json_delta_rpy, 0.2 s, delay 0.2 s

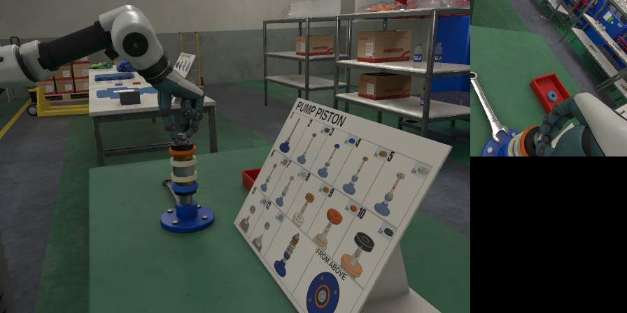R 577 -463 1004, -1 0 -100, 92 40 -1, 12, tips 16 33 124, 23 59 125, 6 61 124, -10 41 57, -21 41 51. Base. Camera 333 -1316 1209, 38 88 -29, 91 -40 -4

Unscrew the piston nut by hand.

{"arm": {"position": {"x": 1.0, "y": -0.3, "z": -0.4}, "rotation": {"roll": -0.1, "pitch": 0.2, "yaw": -14.1}, "grip": 0.20, "thumb": {"thumb_x": 0.8, "thumb_y": -4.7, "thumb_z": 0.6}, "index": {"index_x": -0.6, "index_y": 3.6, "index_z": 0.2}, "middle": {"middle_x": 0.0, "middle_y": 3.6, "middle_z": 0.1}}}
